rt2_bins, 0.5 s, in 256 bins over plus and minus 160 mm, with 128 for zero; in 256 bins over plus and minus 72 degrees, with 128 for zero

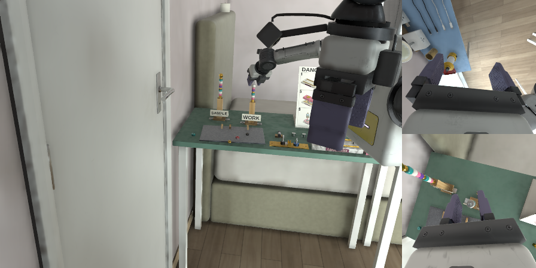R 156 -829 211, 14 -69 -71, -98 -19 -1, 34. L 342 432 451, 6 0 -100, -63 -77 -4, 94. Camera 544 833 598, -8 -93 -36, -100 8 2

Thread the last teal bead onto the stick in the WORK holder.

0 175 177 131 128 128 142 162 128 128 128 128 128 128 0
